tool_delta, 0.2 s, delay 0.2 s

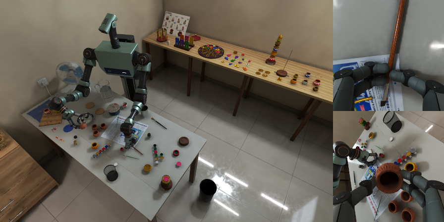R -689 1138 972, 68 67 -30, -73 58 -35, 37, tips 0 -27 146, 12 28 146, -12 27 146. L -339 1378 930, 0 100 0, -57 0 -82, 1, tips 0 10 128, 12 -7 130, -12 -9 129. Base. Camera 1377, -3 72 69, 100 3 0

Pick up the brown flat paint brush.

R500500500500500500485t500514496i500485495m500490498 L500500489500500500499t500484489i500515491m500513492 B500500500
